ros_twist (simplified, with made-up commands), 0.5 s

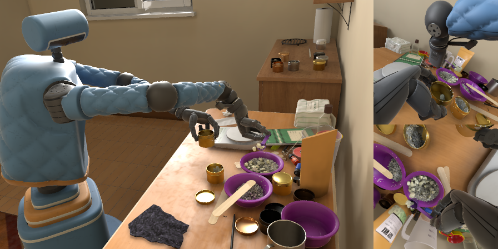R 743 -477 128, 51 -84 -17, 0 20 -98, 0, tips 17 40 123, 24 54 124, 6 53 124, -14 42 56. L 580 -332 105, -19 -81 -55, -97 23 0, 53, tips 17 -10 124, 27 -80 124, 6 -78 124, -14 -43 57. Camera 118 -1286 667, 34 84 -43, 91 -41 -9

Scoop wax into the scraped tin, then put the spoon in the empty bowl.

right_twist: {linear: {x: -0.001, y: 0.003, z: 0.005}, angular: {x: 0.00, y: 0.00, z: 0.04}}
right_gripper: {position: 0.000}
right_thumb: {thumb_x: 0.000, thumb_y: 0.000, thumb_z: 0.000}
right_index: {index_x: 0.000, index_y: 0.000, index_z: 0.000}
right_middle: {middle_x: 0.000, middle_y: 0.000, middle_z: 0.000}
right_ring: {ring_x: 0.000, ring_y: 0.000, ring_z: 0.000}
left_twist: {linear: {x: 0.000, y: 0.000, z: 0.000}, angular: {x: 0.00, y: 0.00, z: 0.00}}
left_gripper: {position: 0.038}
left_thumb: {thumb_x: 0.000, thumb_y: 0.000, thumb_z: 0.000}
left_index: {index_x: 0.000, index_y: 0.000, index_z: 0.000}
left_middle: {middle_x: 0.000, middle_y: 0.000, middle_z: 0.000}
left_ring: {ring_x: 0.000, ring_y: 0.000, ring_z: 0.000}
